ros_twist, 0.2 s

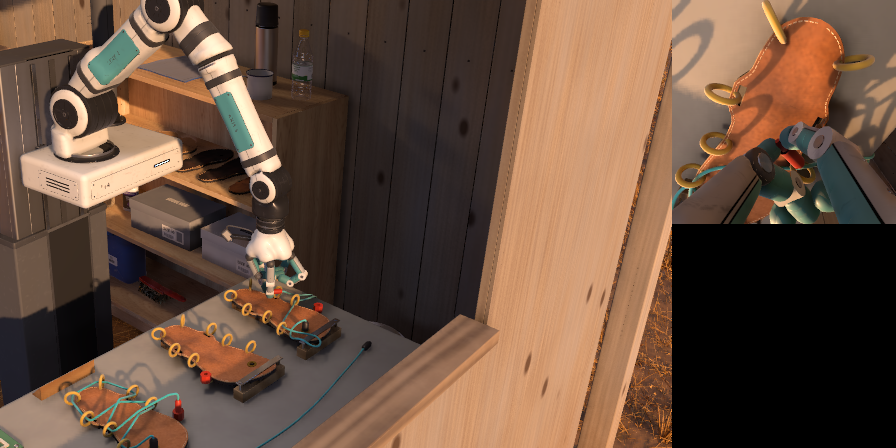R 540 58 69, 1 3 -100, 58 81 3, 37, tips 0 26 108, 9 -3 147, 16 22 108, -16 21 108, -10 -4 148. Base. Camera 1417 -1241 975, -44 79 -43, 86 51 7

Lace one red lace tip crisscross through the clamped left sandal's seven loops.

twist: {linear: {x: -0.014, y: -0.051, z: -0.046}, angular: {x: -0.24, y: 0.16, z: -0.28}}
gripper: {position: 0.036}
thumb: {thumb_x: 0.000, thumb_y: 0.000, thumb_z: 0.000}
index: {index_x: 0.000, index_y: 0.000, index_z: 0.000}
middle: {middle_x: 0.000, middle_y: 0.000, middle_z: 0.000}
ring: {ring_x: 0.000, ring_y: 0.000, ring_z: 0.000}
little: {little_x: 0.000, little_y: 0.000, little_z: 0.000}
cmd_vel: {linear: {x: 0.000, y: 0.000}, angular: {z: 0.00}}
